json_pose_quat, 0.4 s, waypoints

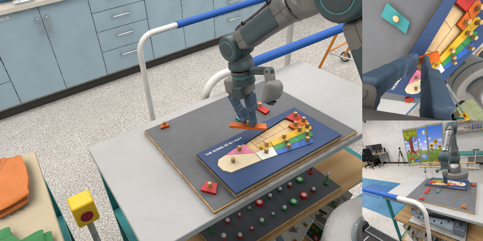R 506 8 884, -21 -6 -98, -93 -31 22, 11. Base. Camera -133 571 1508, 73 -36 -58, -51 -85 -11
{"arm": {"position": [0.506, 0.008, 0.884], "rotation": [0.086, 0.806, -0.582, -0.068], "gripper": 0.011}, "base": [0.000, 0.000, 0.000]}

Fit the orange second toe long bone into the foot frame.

{"arm": {"position": [0.462, -0.059, 0.882], "rotation": [0.108, 0.949, -0.294, -0.032], "gripper": 0.009}}
